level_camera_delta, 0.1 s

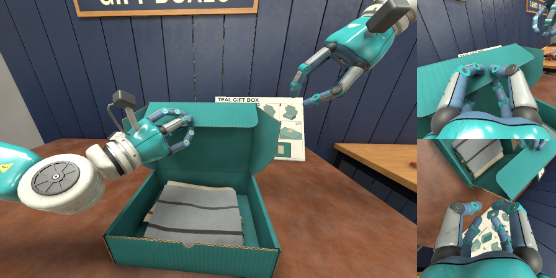R 190 26 292, -51 82 26, -8 -35 93, 27, tips 0 -20 123, 21 0 123, 0 20 123, -21 0 123. L -51 81 309, 64 -23 73, 53 -55 -64, 14, tips 0 14 122, 13 0 123, 0 -13 122, -14 0 123. Base. Head 0 22. Camera 330, 0 37 93, 100 0 0

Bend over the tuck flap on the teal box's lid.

R500500500500500500499t500499500i500500500m500500500r500500500 L500504501499500501499i491500496m500500500r500500500
